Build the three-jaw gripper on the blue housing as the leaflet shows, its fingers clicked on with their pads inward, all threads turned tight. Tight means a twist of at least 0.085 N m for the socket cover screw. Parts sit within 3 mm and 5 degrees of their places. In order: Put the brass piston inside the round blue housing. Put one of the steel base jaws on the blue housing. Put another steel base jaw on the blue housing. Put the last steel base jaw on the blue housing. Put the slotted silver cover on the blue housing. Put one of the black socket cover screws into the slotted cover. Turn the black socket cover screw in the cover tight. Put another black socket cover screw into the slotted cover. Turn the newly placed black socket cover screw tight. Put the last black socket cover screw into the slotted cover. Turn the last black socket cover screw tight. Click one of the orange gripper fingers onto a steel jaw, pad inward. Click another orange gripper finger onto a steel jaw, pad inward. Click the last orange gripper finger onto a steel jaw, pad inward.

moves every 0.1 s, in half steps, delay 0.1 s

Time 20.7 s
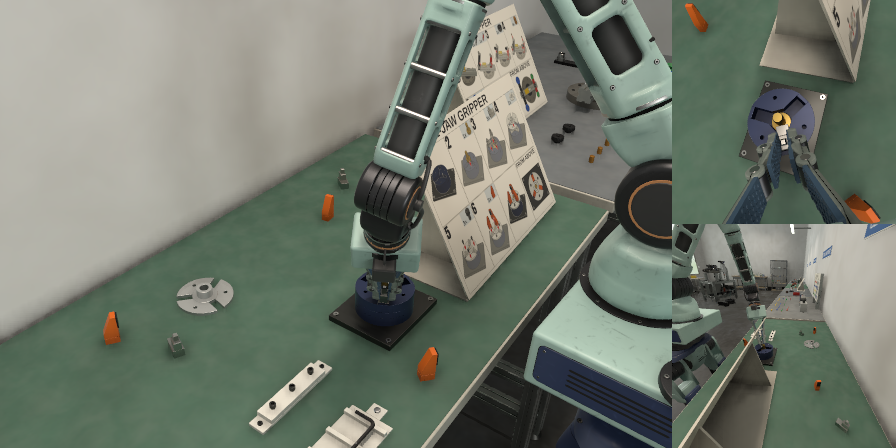C533 R519659452505589546599501487011e551519439

hold
hold
hold
hold
R501482501
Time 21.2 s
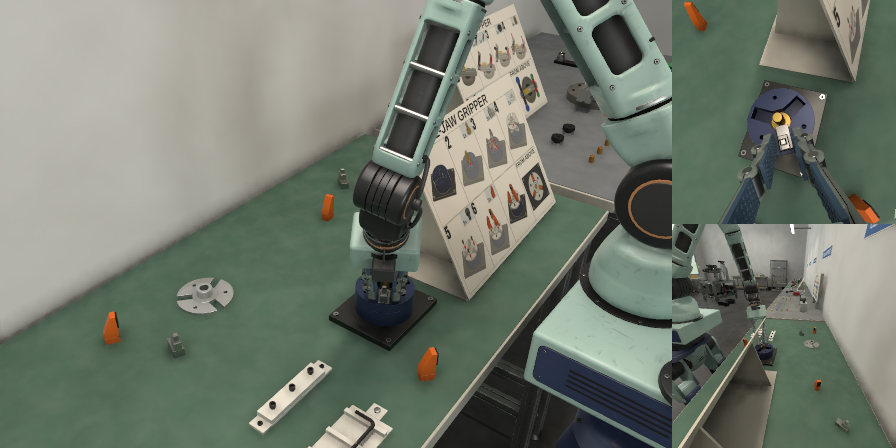C533 R519659452506589545599500487024e551519439

R498462504
R489450524499498501500
R476452547497494500503
R463464578497490500500
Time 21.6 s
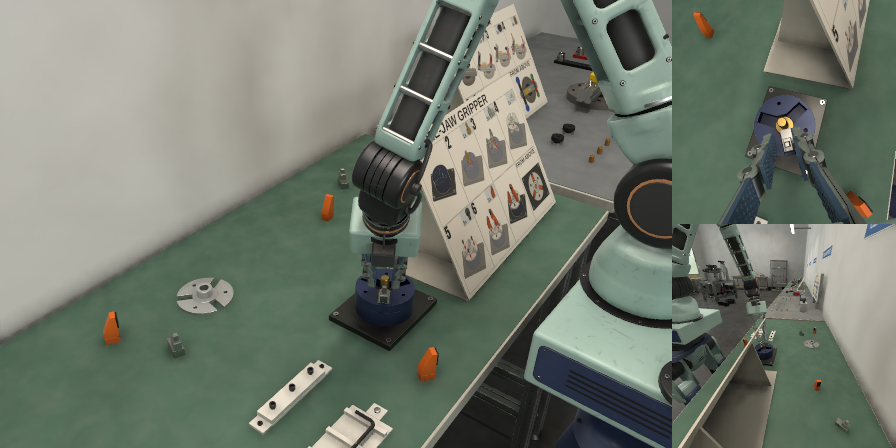C533 R518651456505589545599501489024e561513438

R453476599497490500504
R450486610497490500500
R450494610497490500500
R451498612499488501500
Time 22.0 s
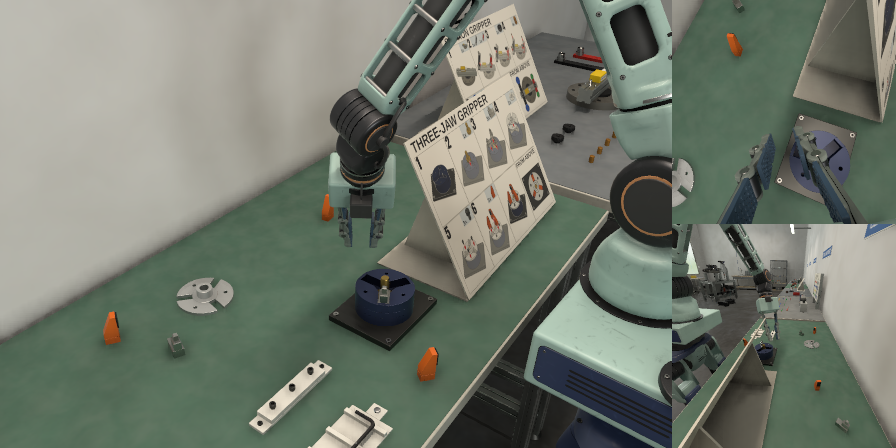C533 R508646478502591542600500496029e563516447

R452502613499488501503e501534565
R457504615499488501500
R459506615499490501500
R461508613497490503500
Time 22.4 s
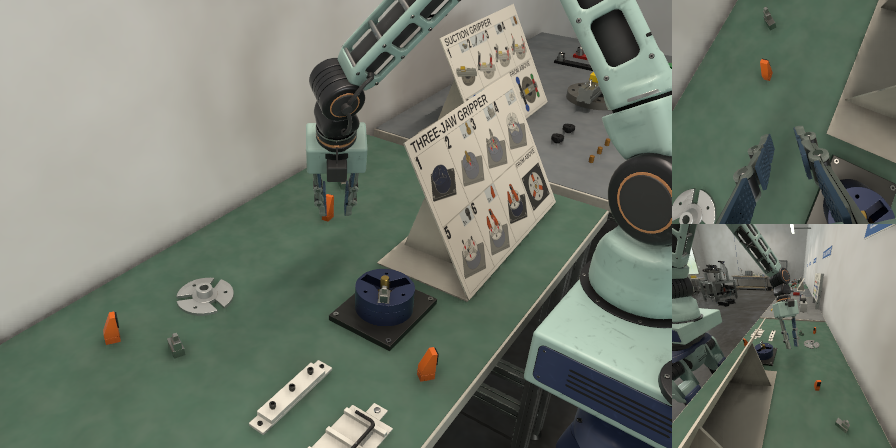C533 R498646503499592540600499504032e562525462

R466510616497488503504
R476514621499488501500
R485514618499488501500
R496516616499488501500
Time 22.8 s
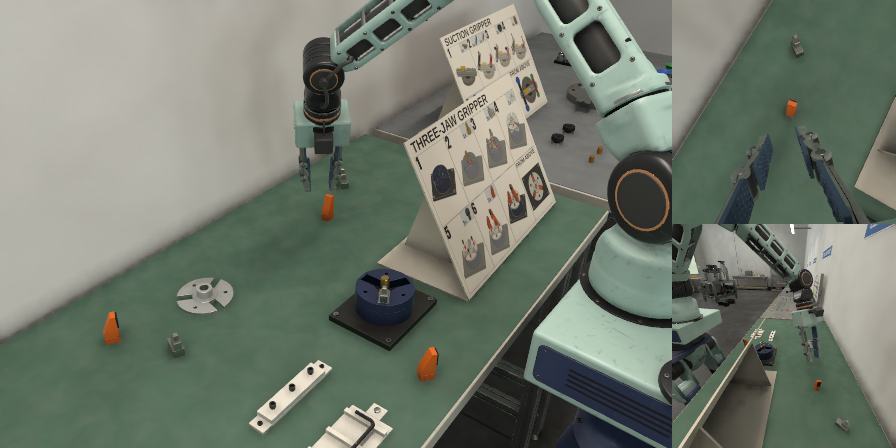C533 R492649529496593536599499512036e563538476

R512518618499488501503
R529522613499490501500
R542524606500490500500
R548524595500490500500
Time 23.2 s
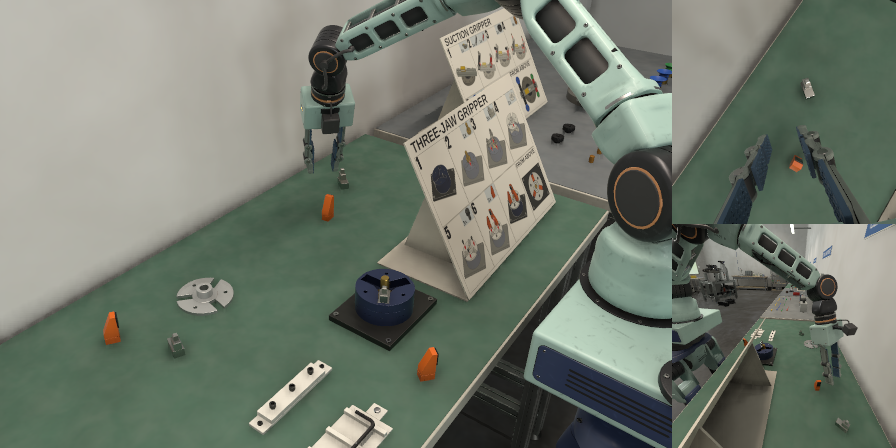C533 R497653555494594533598499520039e568552487

R547526579500494500500
R536526554
R522524532501498501500
R508514514
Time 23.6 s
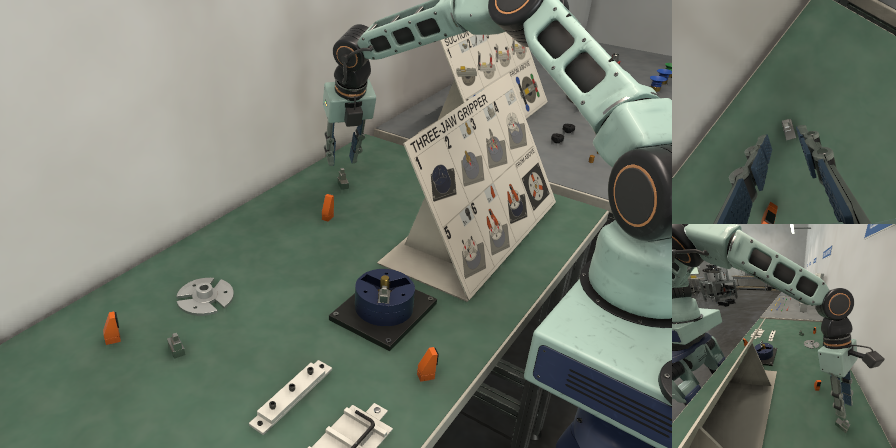C533 R506658570493594532597500524039e572561492

hold
hold
hold
hold
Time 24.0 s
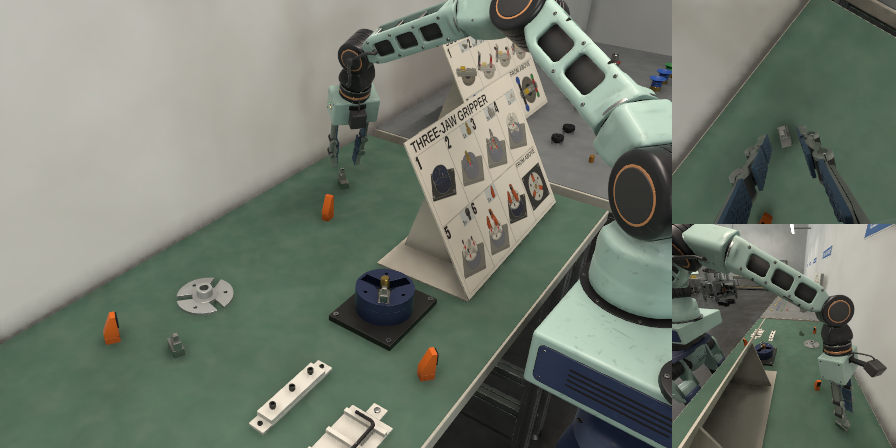C533 R506660571492594532597500525039e572561493

R497522506500502500491
R494542511500504500487
R494546514
R495532513
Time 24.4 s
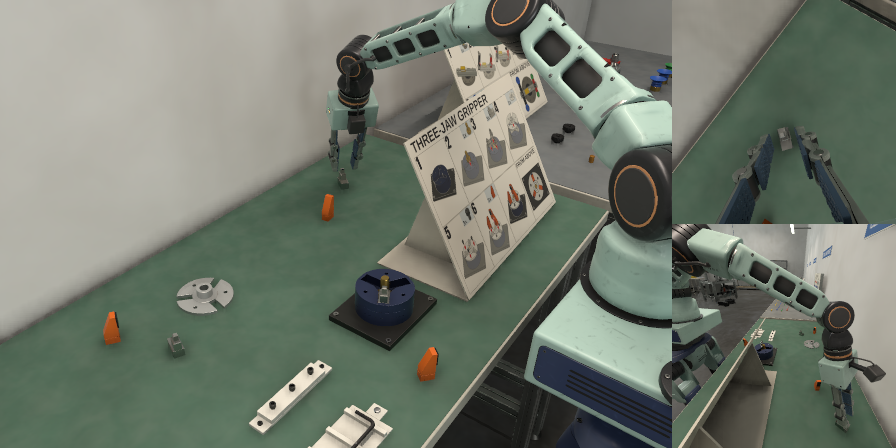C533 R506666572493594532597500523026e569568494

R498518507501500501500
R499510501
hold
hold
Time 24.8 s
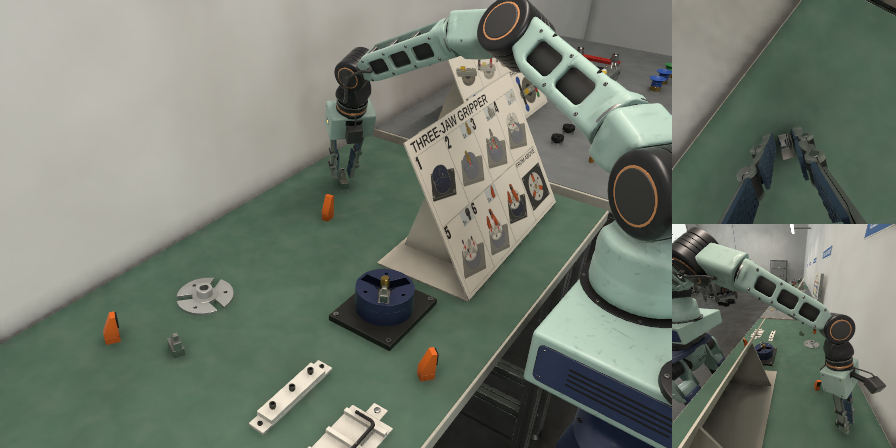C533 R505669574492594533597500523026e569570494

hold
R501500501500500500474
hold
hold
hold
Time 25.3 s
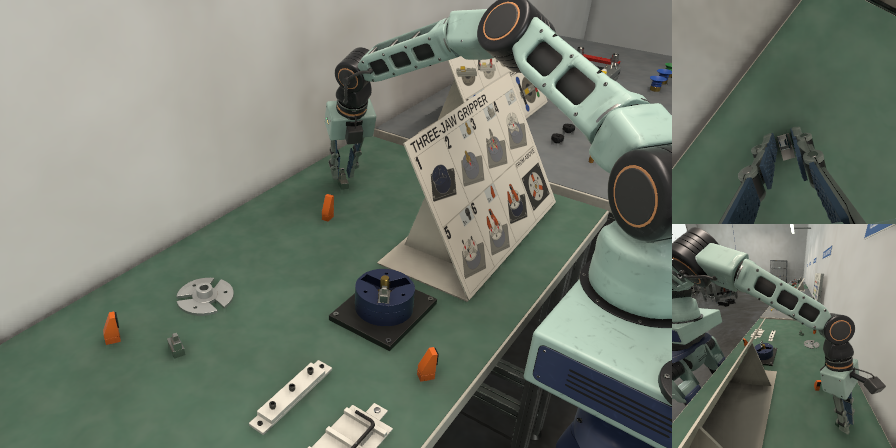C533 R505669574492594533597500523019e569570494

hold
hold
hold
hold
R500492500
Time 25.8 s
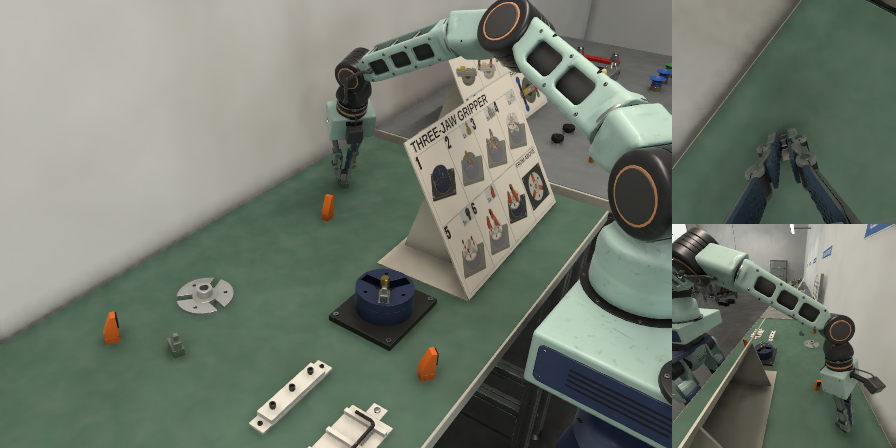C533 R505669574492594533597500523011e569570494

R499482499
R490464490500496500500
R477448475500492500500
R456438453500486500500
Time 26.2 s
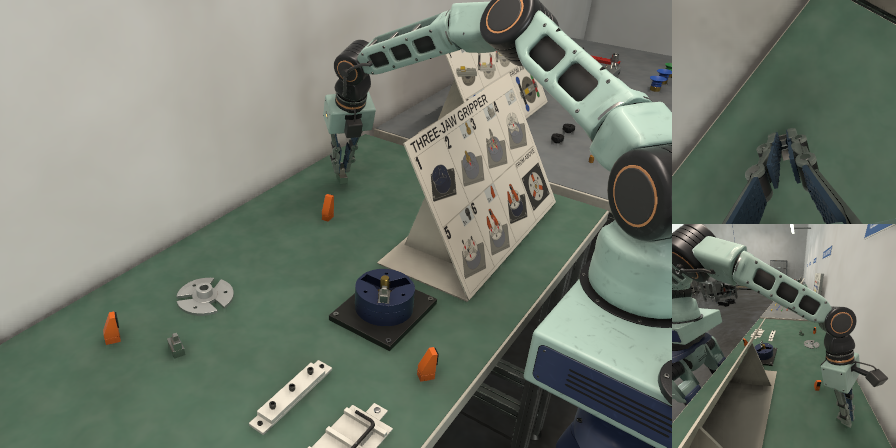C533 R503662571491594533597500526011e570565493

R441432432500482500500
R443436413499482499500
R451438401499480499500
R468446393500480500500
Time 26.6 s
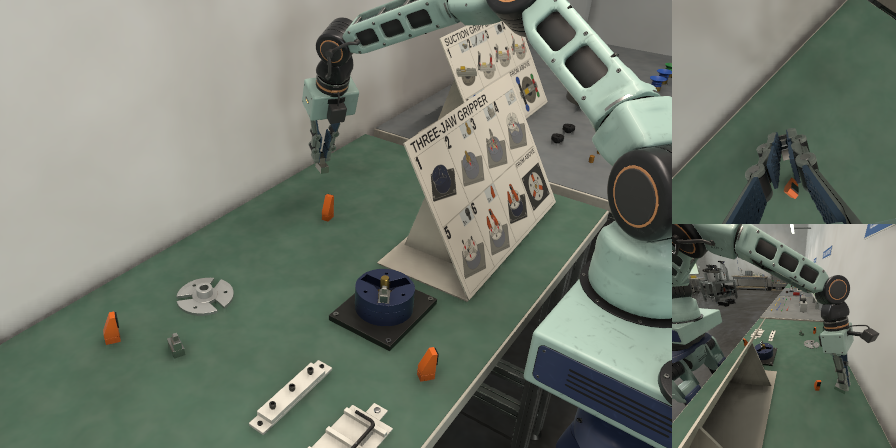C533 R492650556487594532593500537011e569554488

R484450386499480501500
R501456381497482500500
R515462382496482498500
R527468379499480499500
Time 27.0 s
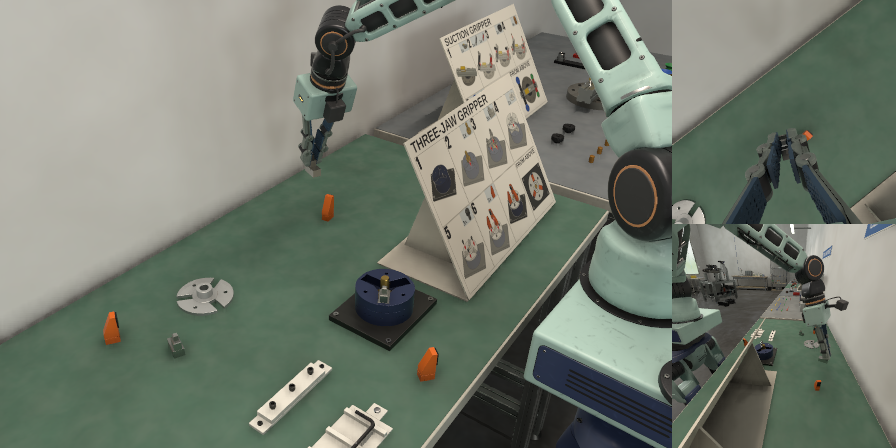C533 R490638527482594530585500552011e575533476

R535474379499480499500
R541480380496480498500
R546486383496480498500
R549494383499480499500
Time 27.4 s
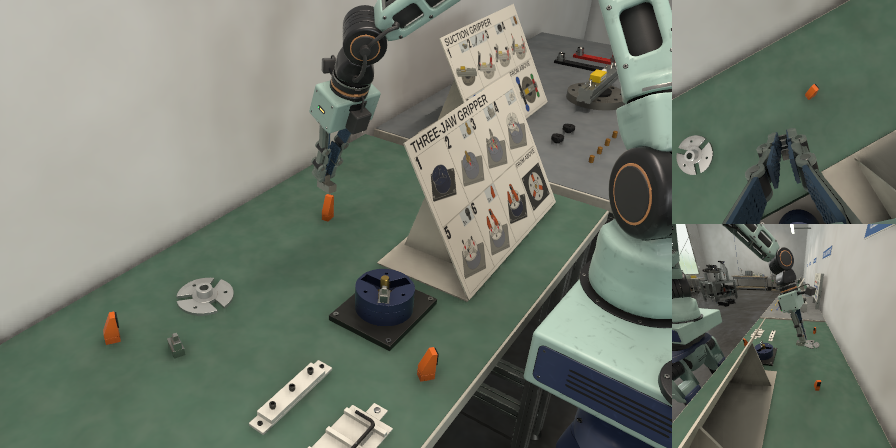C533 R498633501478594527576500565011e584518463

R551504381499480499500
R552522386497482500500
R552540394496482498500
R540560416499484499500
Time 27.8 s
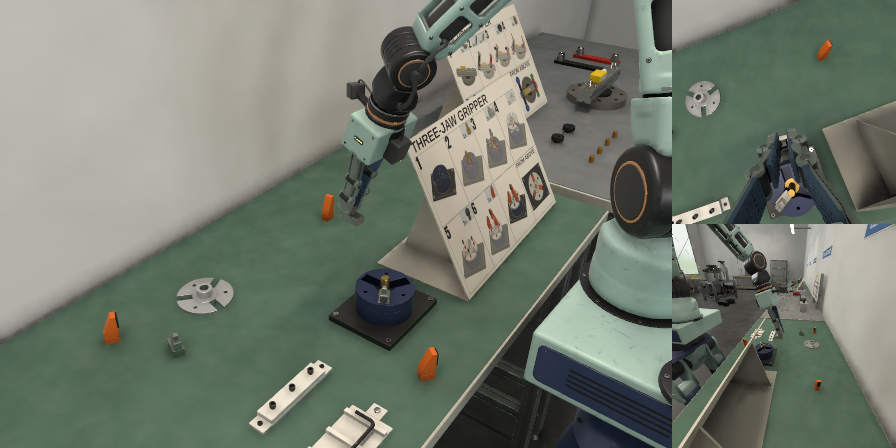C533 R508636479474594524567500574011e588510450

R528574439499488499500e458506496
R515566464
R509550483497498500500
R503528494
